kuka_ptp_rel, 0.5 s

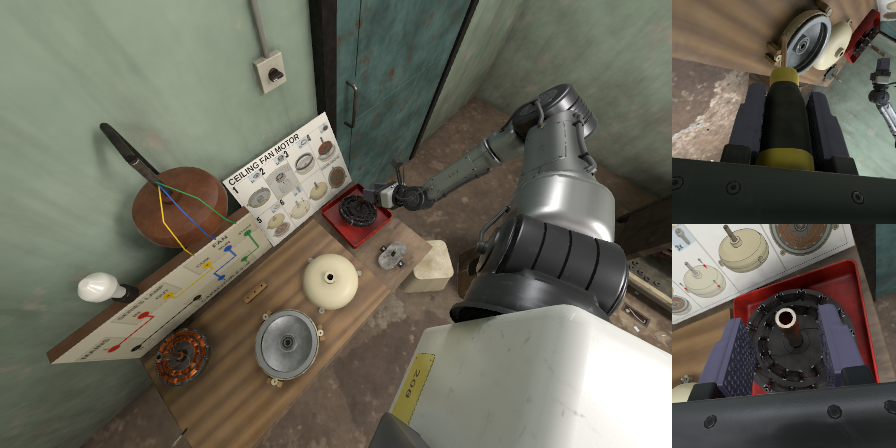R joints -12 82 -51 107 -55 -38 -21, 336 -518 957, 83 -7 -55, -28 -91 -31, 50. L joints 23 82 -53 106 -55 49 11, 374 382 1064, 9 -70 -71, 24 -67 70, 29. Torso joints 546. Base. Camera 193 -53 1674, 23 -37 -90, -85 -53 0

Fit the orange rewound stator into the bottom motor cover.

R: PTP_REL {A1 4.06, A2 -2.28, A3 -0.05, A4 11.67, A5 10.86, A6 -1.12, A7 -25.83}
L: PTP_REL {A1 0.01, A2 -0.06, A3 -0.01, A4 0.04, A5 -0.06, A6 -0.05, A7 0.07}
L: GRIP(0.0)
